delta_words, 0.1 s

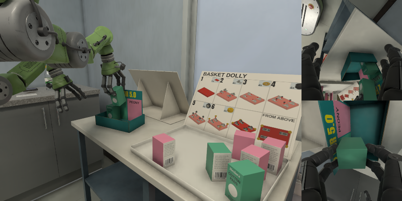R -175 142 852, 14 96 25, -48 29 -83, 51, tips 18 -33 146, 18 34 146, -18 34 146, -18 -34 146. L -394 205 846, 36 93 10, 23 -19 96, 126, tips 19 74 147, 18 -74 146, -18 -74 146, -18 74 147. Base. Camera 320, 0 23 97, 100 1 0

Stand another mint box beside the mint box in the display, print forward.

R right 1 down 12 away 1 tipaway 0 close 15t500509498i500486497m500486497r500513497 L tipaway 0 close 1t499500499i500500501m500500500r500500500 B500500500
